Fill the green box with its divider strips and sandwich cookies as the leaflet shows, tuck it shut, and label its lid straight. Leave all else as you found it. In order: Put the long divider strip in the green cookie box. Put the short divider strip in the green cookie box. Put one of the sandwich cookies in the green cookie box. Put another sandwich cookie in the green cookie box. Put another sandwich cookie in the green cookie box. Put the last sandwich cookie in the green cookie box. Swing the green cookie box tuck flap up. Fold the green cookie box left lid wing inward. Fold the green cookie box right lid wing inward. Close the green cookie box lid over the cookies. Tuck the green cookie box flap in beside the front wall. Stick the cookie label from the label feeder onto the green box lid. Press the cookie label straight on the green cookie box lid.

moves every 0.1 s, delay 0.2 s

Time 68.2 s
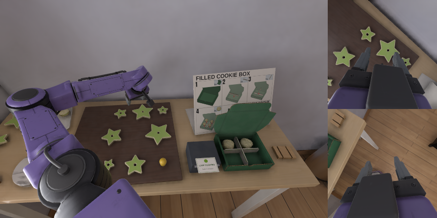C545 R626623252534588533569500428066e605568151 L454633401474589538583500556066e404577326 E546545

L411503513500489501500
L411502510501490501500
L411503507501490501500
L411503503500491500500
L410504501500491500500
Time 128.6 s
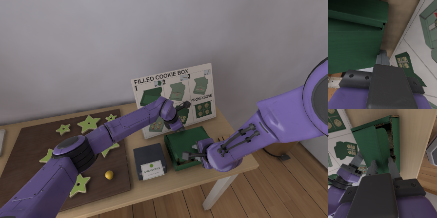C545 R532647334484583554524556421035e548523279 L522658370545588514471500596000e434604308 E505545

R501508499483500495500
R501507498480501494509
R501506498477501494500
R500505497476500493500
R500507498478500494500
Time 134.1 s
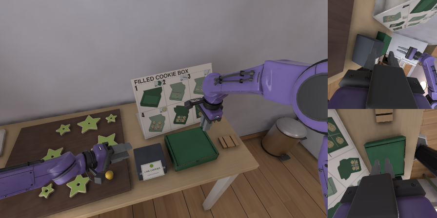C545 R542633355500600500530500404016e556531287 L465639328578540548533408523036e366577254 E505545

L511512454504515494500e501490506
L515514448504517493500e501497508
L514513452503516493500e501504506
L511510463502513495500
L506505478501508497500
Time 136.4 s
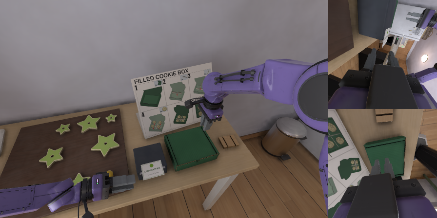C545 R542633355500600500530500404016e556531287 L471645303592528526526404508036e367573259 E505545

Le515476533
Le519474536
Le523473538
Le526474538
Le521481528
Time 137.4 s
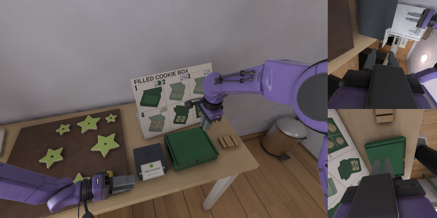C545 R542633355500600500530500404016e556531287 L471645303593528526526404508036e379557280 E505545

L522505509
L525505510
L525504509e509515516
L524504508
L522503507
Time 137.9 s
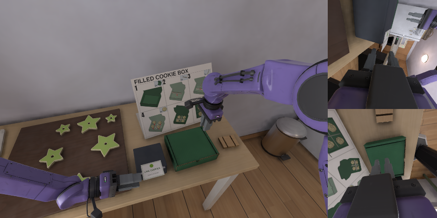C545 R542633355500600500530500404016e555531287 L480647307593527526526404508036e380564284 E505545

L520503506
L513501503
L506501501
L501500500
L500500500501500500464
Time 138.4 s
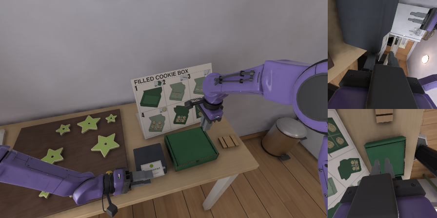C545 R542633355500600500530500404016e555531287 L487648309593527526526404508036e383568289 E505545

hold
hold
hold
hold
hold
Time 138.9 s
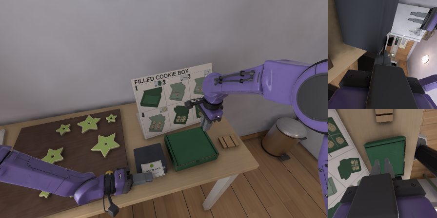C545 R542633355500600500530500404016e556531287 L487648309593527526526404507004e384568289 E505545

hold
L501499500
L501498500
L501497500
L501496499
hold
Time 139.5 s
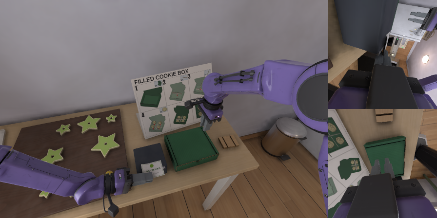C545 R542633355500600500530500404016e556531287 L487648309592528526527404507004e383568289 E505545

hold
hold
hold
L501496499
L501495499
L501494498
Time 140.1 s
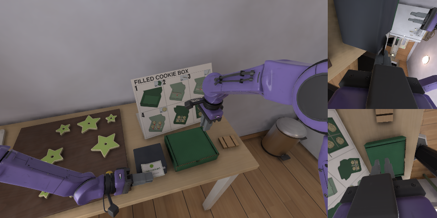C545 R542633355500600500530500404016e556531287 L487648308592528526527404508004e383567288 E505545

L501495498
L500497498
L500496499
hold
hold
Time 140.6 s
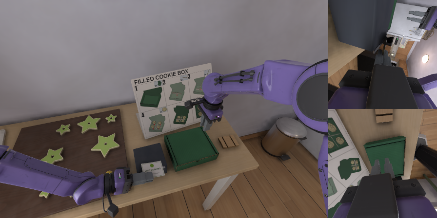C545 R542633355500600500530500404016e555531287 L487646308593527526526404507004e382566288 E505545

hold
L501492497500500501507
L503484497499500501500
L512479505498500504500
L521482516497499508500e513481509
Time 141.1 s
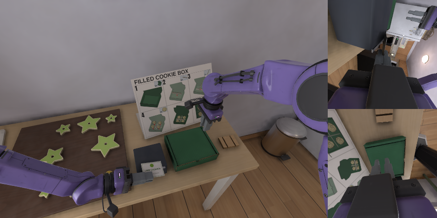C545 R542633355500600500530500404016e555531287 L488643307592528526527404507005e382564286 E505545

L532492531497499513500e532477527
L539501542496499516500
L544507549495499518500
L545508550495499518500
L547507546496499516500
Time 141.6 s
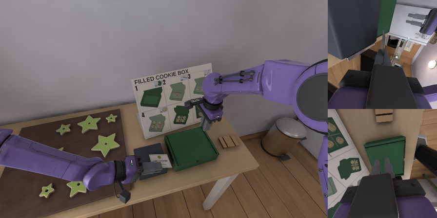C545 R542633355500600500530500404016e555531287 L501640320586545525543411513005e396555297 E505545

R499500498 L548506542497499513500
R492503493 L549505535498499508500
R486507488 L548504529499499505500
R484513487 L541503521
R487515490 L532502514500499501500
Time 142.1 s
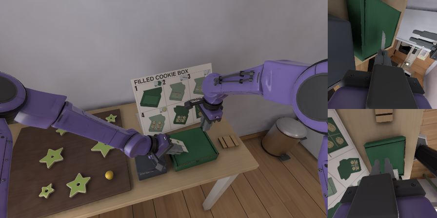C545 R540634354500600500529500404016e554531287 L519643336576560523558420517005e423549307 E505545

R493513494 L519502508
hold
hold
hold
hold
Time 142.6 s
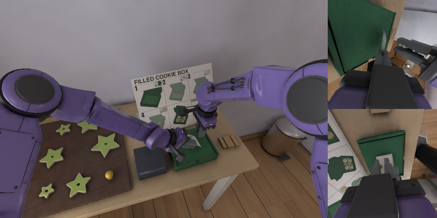C545 R537639351500600500530500404016e552531287 L530644341575562523559421518005e433550308 E505545

hold
hold
R500506500 L501505500
R500512500 L502510500e502509503
R499518499 L500514500
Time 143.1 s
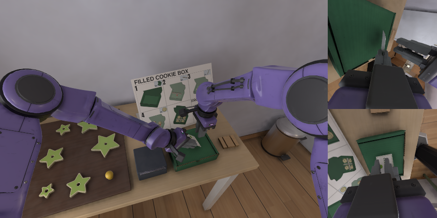C545 R537640351500600500529500404016e552532287 L530644341575562523559421518005e433550309 E505545

R500520500 L498514500
R500520500 L496513499
R500519500 L497511499
R500518500 L498508499
R500517500
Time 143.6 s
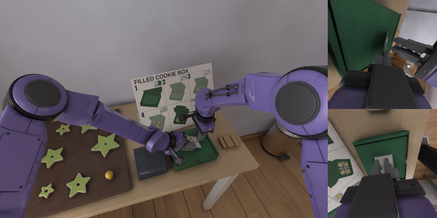C545 R537647351500600500530500404016e551536290 L530649341575561523559421518005e433555310 E505545

R500515500
R500513499
R500510499e502506504
R500509499e502506504
R500506500e502504503
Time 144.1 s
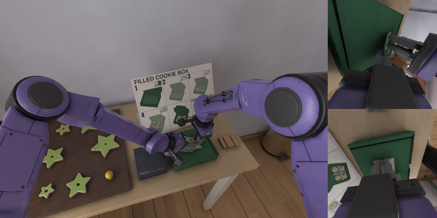C545 R537654351500600500530500404015e551540293 L529651341575562523559421518005e433555310 E505545

Re500503502
hold
hold
L500498499500500500511
L500497500
